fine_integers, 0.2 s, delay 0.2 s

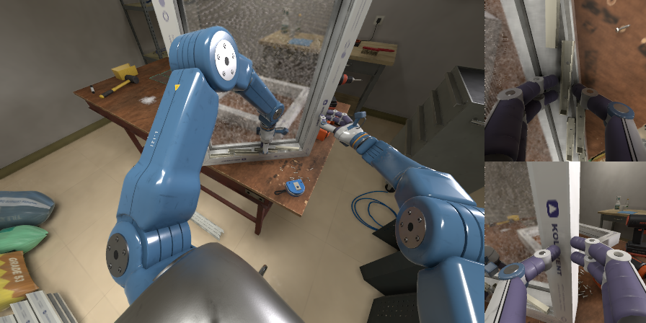R 761 210 234, 41 91 -3, 91 -41 0, 13, tips 0 -15 145, 12 15 146, -12 15 147. L 614 372 65, 15 11 -98, -77 -61 -19, 18, tips 0 18 145, 12 -17 147, -12 -17 147. Camera 136 53 614, 47 46 -75, 69 -73 -1
76062,21030,23417,-15383,-10000,-14960,1271,0,-1507,14502,1151,1482,14639,-1151,1467,14658,61371,37186,6511,-26707,12999,-1286,1787,0,1762,14529,1151,-1748,14702,-1151,-1722,14679

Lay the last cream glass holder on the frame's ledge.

76064,21143,23271,-15408,-9994,-14955,1261,0,-1610,14502,1151,1481,14539,-1152,1566,14658,60219,36209,9179,-26709,12997,-1283,1970,0,1896,14532,1151,-1782,14699,-1151,-1666,14671
